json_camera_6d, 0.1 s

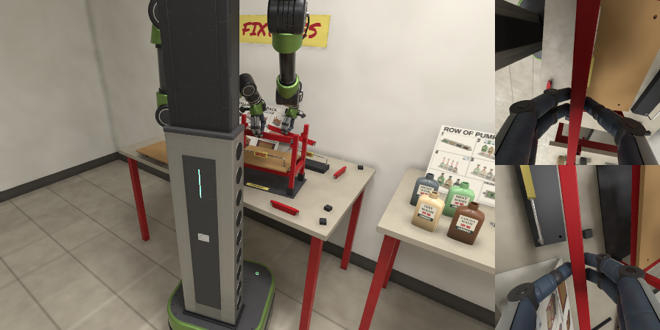R 223 -189 1677, -30 95 10, -52 -8 -85, 10, tips 0 -13 144, 12 14 146, -12 14 146. L 59 -145 1328, 14 93 34, 46 -36 81, 10, tips 0 13 145, 12 -14 146, -12 -14 146. Base. Camera 1477, 1 -90 -44
{"right": {"position": [0.223, -0.189, 1.677], "rotation": [0.800, 0.307, -0.515, -0.518, -0.079, -0.852], "gripper": 0.010, "thumb": [0.000, -0.013, 0.144], "index": [0.012, 0.014, 0.146], "middle": [-0.012, 0.014, 0.146]}, "left": {"position": [0.059, -0.145, 1.328], "rotation": [-0.879, -0.041, 0.475, 0.455, -0.364, 0.812], "gripper": 0.010, "thumb": [0.000, 0.013, 0.145], "index": [0.012, -0.014, 0.146], "middle": [-0.012, -0.014, 0.146]}, "base": [0.000, 0.000, 0.000]}

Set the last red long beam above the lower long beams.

{"right": {"position": [0.223, -0.190, 1.676], "rotation": [0.800, 0.304, -0.517, -0.520, -0.080, -0.851], "gripper": 0.000, "thumb": [0.000, 0.011, 0.131], "index": [0.012, -0.009, 0.135], "middle": [-0.012, -0.008, 0.136]}, "left": {"position": [0.059, -0.142, 1.332], "rotation": [-0.876, -0.064, 0.478, 0.466, -0.366, 0.805], "gripper": 0.000, "thumb": [0.000, -0.011, 0.133], "index": [0.012, 0.009, 0.134], "middle": [-0.012, 0.009, 0.135]}, "base": [0.000, 0.000, 0.000]}
